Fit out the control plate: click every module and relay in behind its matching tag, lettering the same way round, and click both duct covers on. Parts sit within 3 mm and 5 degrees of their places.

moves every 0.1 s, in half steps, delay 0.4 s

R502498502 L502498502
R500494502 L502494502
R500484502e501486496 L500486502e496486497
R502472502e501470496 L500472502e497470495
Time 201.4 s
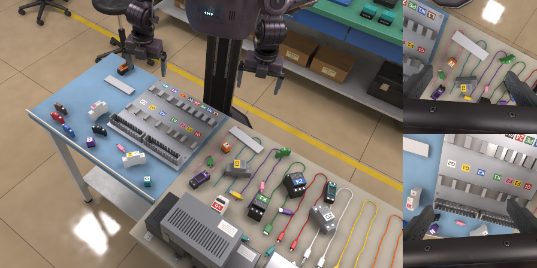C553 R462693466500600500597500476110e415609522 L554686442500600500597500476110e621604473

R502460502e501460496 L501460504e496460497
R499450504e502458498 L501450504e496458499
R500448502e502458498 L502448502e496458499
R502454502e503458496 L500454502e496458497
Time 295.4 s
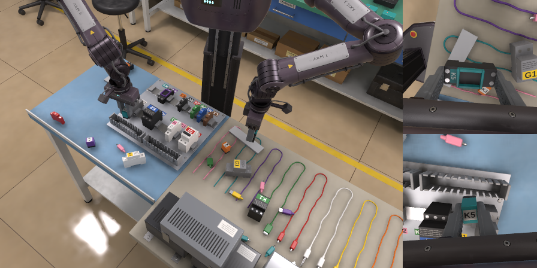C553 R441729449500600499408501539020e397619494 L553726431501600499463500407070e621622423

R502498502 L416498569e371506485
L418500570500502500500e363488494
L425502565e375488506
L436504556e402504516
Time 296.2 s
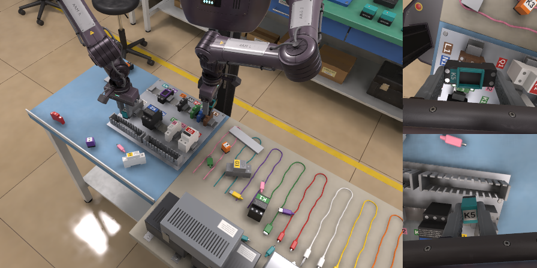C553 R441729449501600499408501539020e397618494 L516726460501600500461500408070e569629414

hold
hold
hold
hold
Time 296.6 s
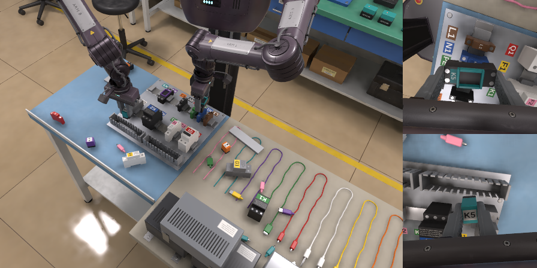C553 R441729449501600499408501539020e397619493 L511729464500600500460500408070e559632417

hold
R506498501 L506500501
R508498499 L508500501
hold
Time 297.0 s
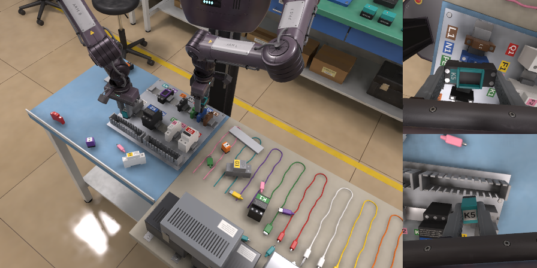C553 R441729449501600499408501539020e397618494 L511729464500600500460500408070e559632417

hold
hold
B500499500
B498493495
B494482488
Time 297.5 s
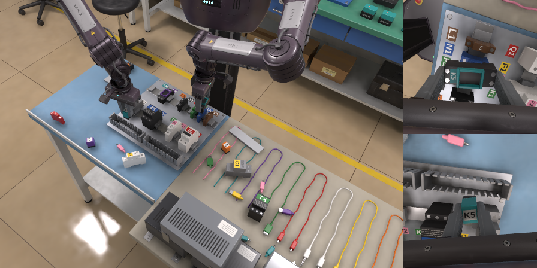C553 R442729449501600499408501539020e397619493 L512729464500600500460500408070e560632417

B489470480
B486461474
B484455469
B482452467
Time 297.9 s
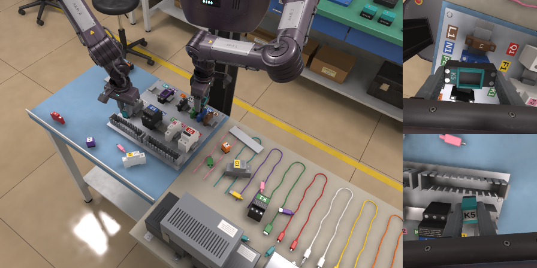C553 R440729450500600500408500540020e396619494 L510729465500600500459500409070e558632417

B482452468
B484457471
B487464475
B491473481
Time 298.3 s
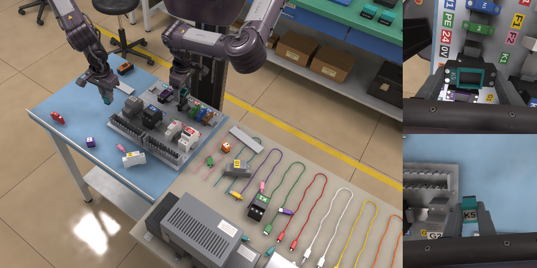C553 R418729469501600499412501548020e380619514 L488729478500600500451500413070e536633424

R507498497502500502500 B495484488
hold
hold
hold
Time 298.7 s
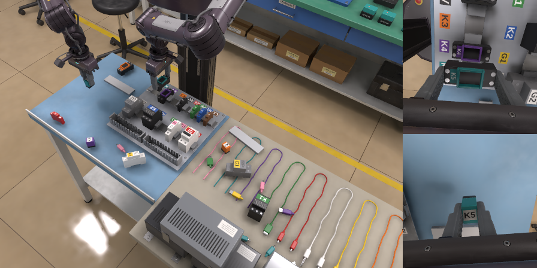C553 R398729490501600499417501555020e364619538 L469729492500600499444500417070e511632435

hold
hold
hold
hold
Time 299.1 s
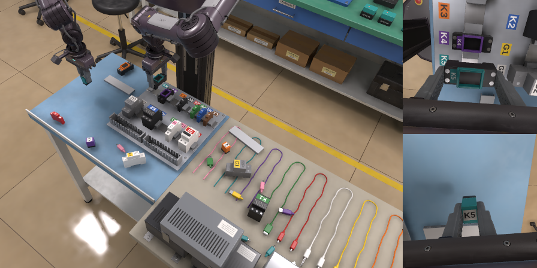C553 R396729491500600500417500556020e360619542 L467729493500600500443500418070e506632437

hold
R504496499500500500500
hold
L499500504
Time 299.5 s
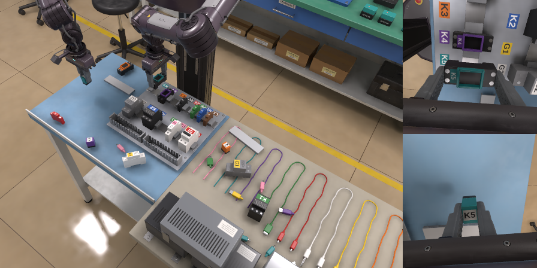C553 R395729492500600500417500556020e360619543 L466729494500600500443500418070e505632438

R502500502 L488506510498502500500
L484512512
L491516507
L500524502500500500500
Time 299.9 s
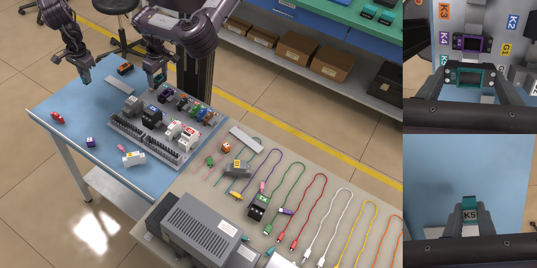C553 R396729492500600500417500556020e360619543 L467729493500600500443500418070e505632437

L504534501
L504538501
L504532501
L502522502
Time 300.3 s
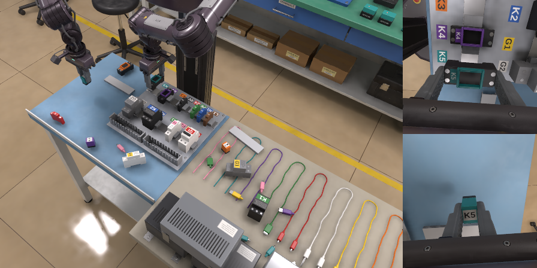C553 R395729492500600500418501557020e360619543 L464733495501600499442499418070e502634440

L502520500
L502520500
L502518500
L504520499
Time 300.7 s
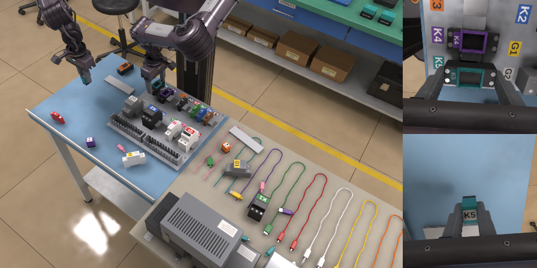C553 R396729492500600500417500556020e360619543 L464740495501600499442500418070e502639441

L504524499
L504528499
L504528499
L504528499
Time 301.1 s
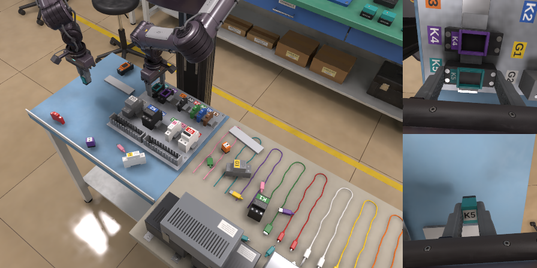C553 R395729492500600500417500557020e360619543 L464744495500600499442499418070e502641442

hold
L504526499
L504514499
L504504499e496494499
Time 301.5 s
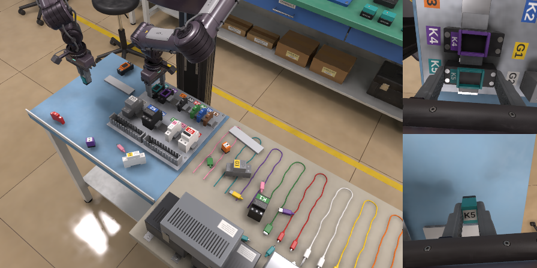C553 R396729492500600500417500556020e360619543 L464745495500600499442499418071e502642443

L504498499e496492499
L504494499
hold
hold
hold
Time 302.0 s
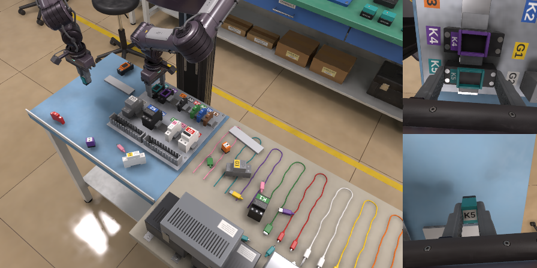C553 R395729492500600500417500556020e360619543 L464745495500600499442499418070e502641442

hold
L504494499500500500514
hold
hold
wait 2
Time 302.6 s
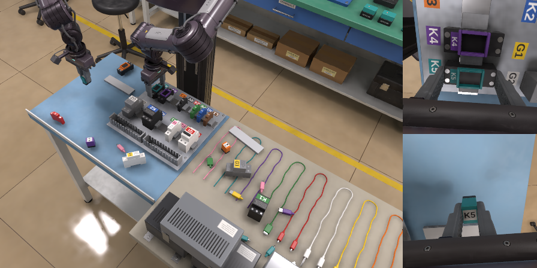C553 R395729492500600500417500557020e360619543 L464745495500600499442499418070e502641442

hold
L502496502
L502484502
L502470500500500500479
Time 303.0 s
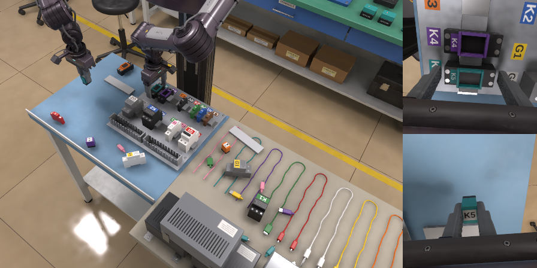C553 R396729492500600500417500556020e360619543 L464744495500600499442499418084e502640442

L503452494500502500500
L503440480500504500500
L506438450500510500500
L508446426500516500500
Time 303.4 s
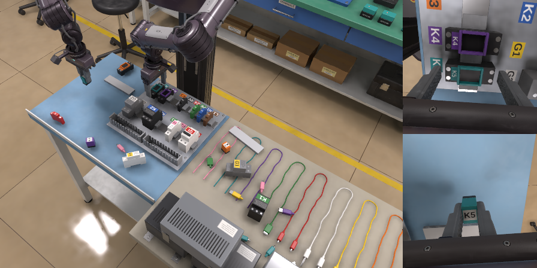C553 R395729492500600500417500556020e360619543 L464742495500600499442500418084e502640442

L511464411500520500500
R506498499 L510480402500522500500e555454471
R517498497 L508490400500522500500e553458476
R532498493 L508494400500522500500e550466482
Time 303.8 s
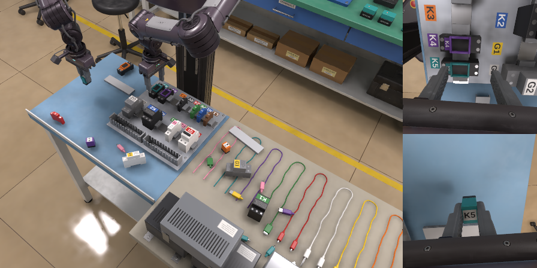C553 R395729492500600500417500556020e360619543 L464729487500600499437500422063e506632437

R553498488 L510496400500522500500e545472487
R572498483 L510498400500522500500e538472490
R590500482 L510498398500522502500
R604500486 L510498398500522500500
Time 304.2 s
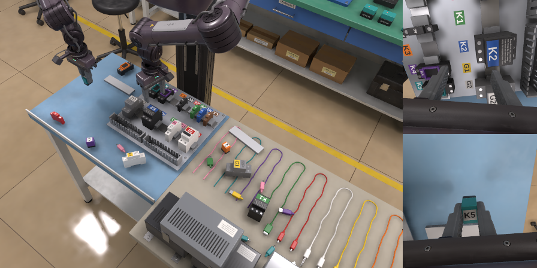C553 R398729491500600500418500557020e360619542 L466725465500600499425500433063e518621430

R608500493 L508496400500522500500
R608500499 L508496400498522500500
R608500507500502500500e555526401 L510496402498522502500
R607498513e566528405 L509498406500520502500
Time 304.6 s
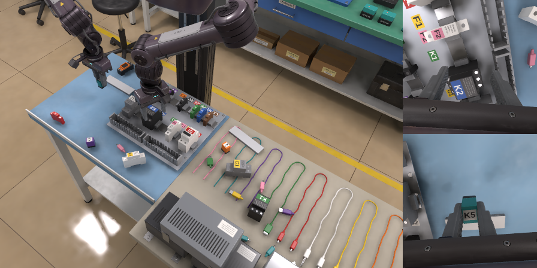C553 R415730487500600500418500557020e362621528 L468725442500600500415500447063e528615428

R606498519 L509502418500518500500
R601500525 L506508438500514500500
R587500526 L504514464500508500500
R569500525e567512448 L500516486498504500500
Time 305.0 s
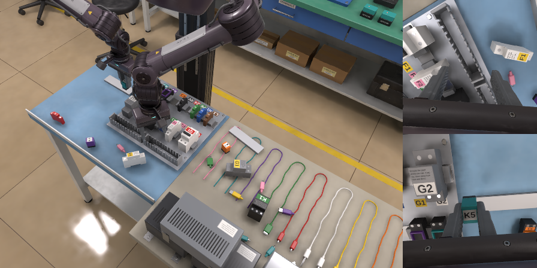C553 R438730488500600500418500557020e372628507 L470724420500600500407500462063e531612427

R545500522e553492458 L500510498
R526498514e532492477
R511498508
R502500502
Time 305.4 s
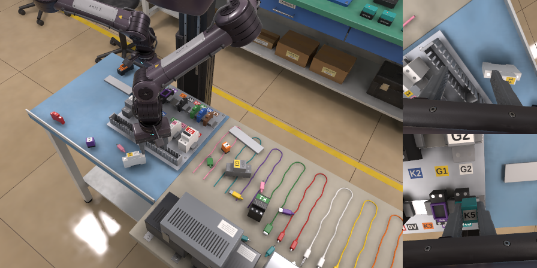C553 R459730493500600500418500557020e388636491 L471727407500600501404500471063e529613427

hold
hold
hold
hold
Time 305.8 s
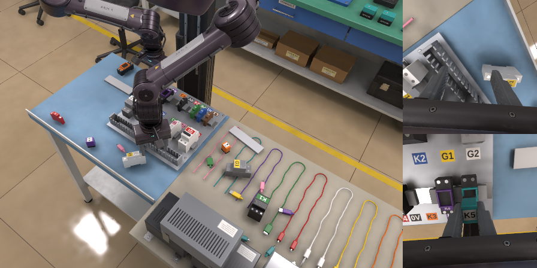C553 R465730495500600500418500557020e397636484 L471728407500600500404500471063e528614427

R499498504 L499498504
L497498504
hold
R500500502
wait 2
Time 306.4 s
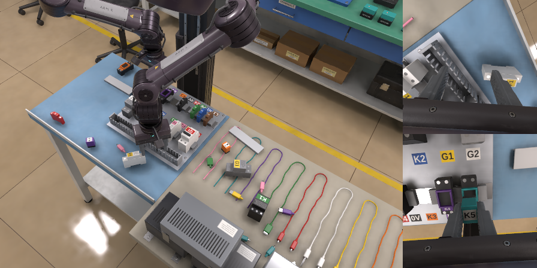C553 R464730495500600500418500557020e396636484 L471728407500600500404500471063e528614428

R500504502
R500512502
R500518502502500500500
R502518502
R502518502
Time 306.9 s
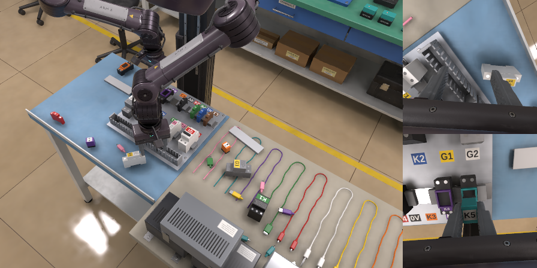C553 R464730495500600500418500557020e396636484 L470728407500600500404500471063e528614428

R500518502
R500520502
R500520502
R500524502
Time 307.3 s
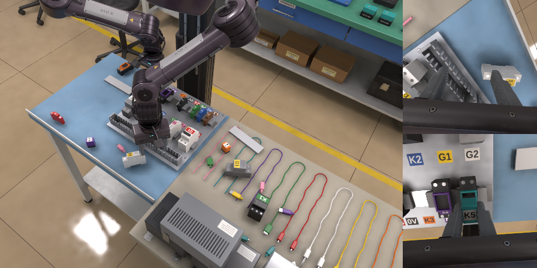C553 R464734495500600501418499557020e396638485 L470728407500600500404500471063e528614428

R500532502
R500534502500502500500
R500534502
R500532502
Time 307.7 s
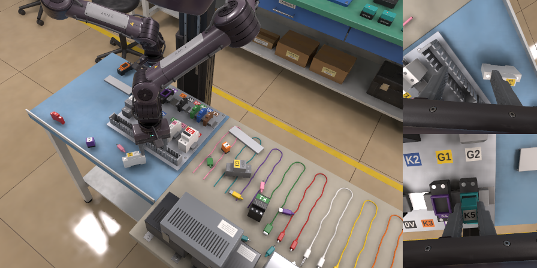C553 R464736495500600501418500557020e397639486 L470728408500600500404500471063e528614428

hold
R500524502
R500512502
R500504502
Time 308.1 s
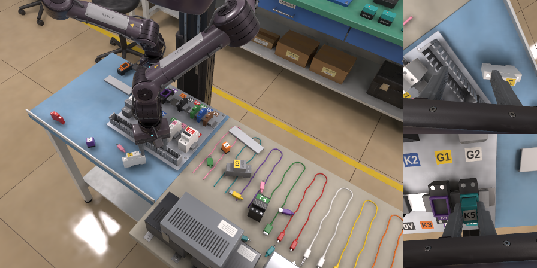C553 R464738495500600500418500557020e397640486 L470728408500600500404500471063e527614428

R500498502
L501496504
hold
R500496502
hold
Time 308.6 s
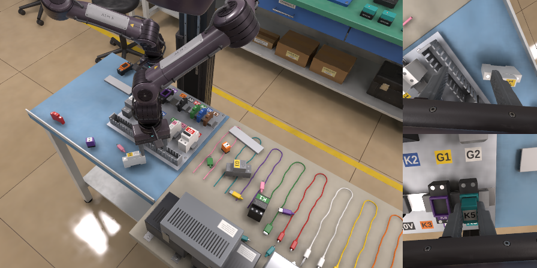C553 R464738495500600500418500557020e397640486 L470728407500600500404500471063e528615428

hold
hold
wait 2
R500496502500502500510
hold
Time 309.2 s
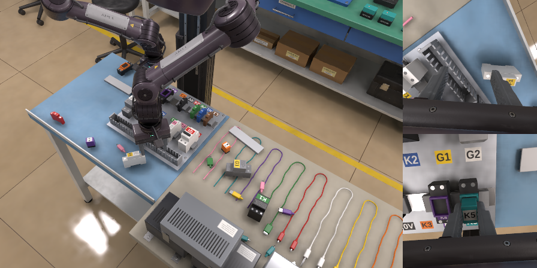C553 R464738495500600500418500557020e397640486 L470728408500600500404500471063e528614428

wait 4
R500496502
R500484502
R500468502500500500513 L498498502
R494448499 L489498502
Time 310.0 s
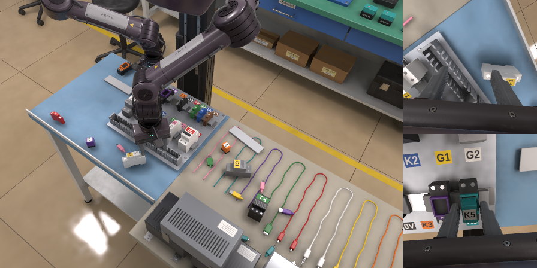C553 R464737495500600500418500558030e397640486 L470728408500600500404500471063e528614428

R480440489500504500500e485436492 L477500504
R451456466500514500500e460422508 L457500505
R426478447500522500500 L442500507
R414496441500524500500 L438498506
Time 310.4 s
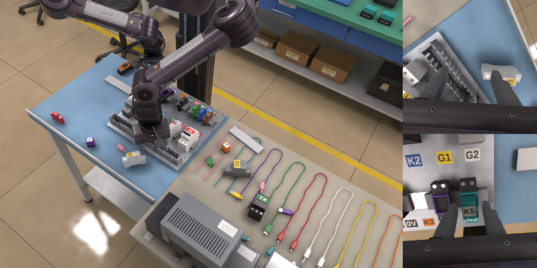C553 R464733495500600500418500558043e396638485 L470728407500600500404500471063e528614428

R412506441500524500500e437492561 L442498507e440510521
R415510439500524500500 L461498506
R415512439500524500500 L479498505
R417510438500524502500
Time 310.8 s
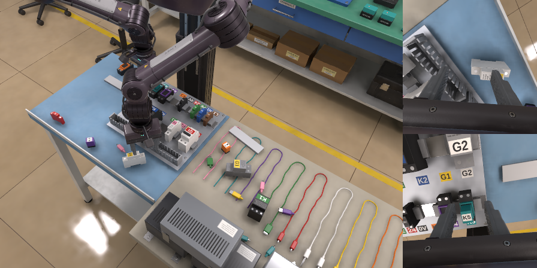C553 R454724487500600500424500565043e387625488 L462728408500600500404500471063e520616429

R417510438500524502500 L502498500
R417510438498524500500
R415510439498524500500e494496509
R417510440500524502500e500494498
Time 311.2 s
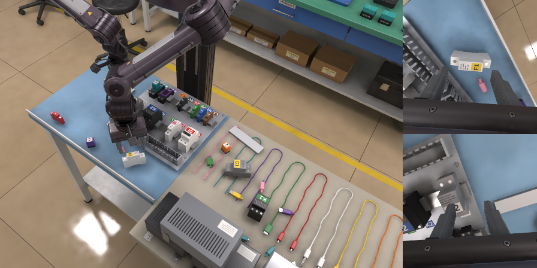C553 R434726473500600501438500578043e375623501 L451728409500600500404500471063e511618432

R417510438500524502500e505504493
R417508438500524500500e508504489
R420508442500524500500
R429508448498520502500
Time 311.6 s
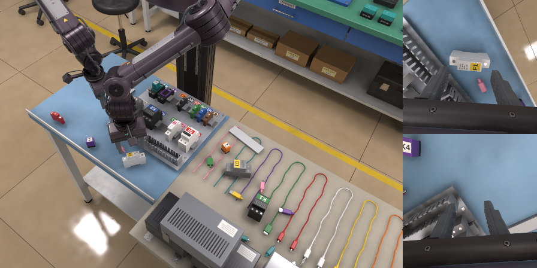C553 R415729459500600500454500589043e371621506 L451728409500600500404500471063e511618432

R444506458498516502500
R462502472500512502500
R479500482500508502500
R491500494
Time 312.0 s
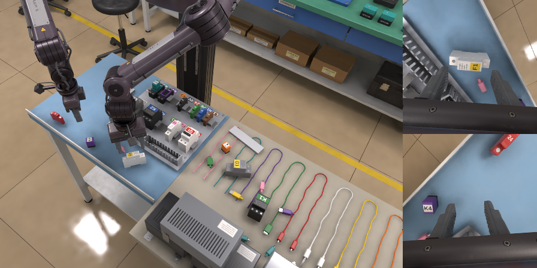C553 R396731445500600501471500596043e373622504 L451728409500600500404500471063e511618432

R500498500
hold
hold
hold
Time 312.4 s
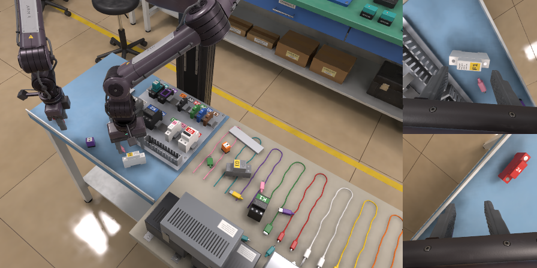C553 R386733438500600500480500598043e375624501 L451728409500600500404500471063e511618432

hold
L506500501
hold
hold
R504498503
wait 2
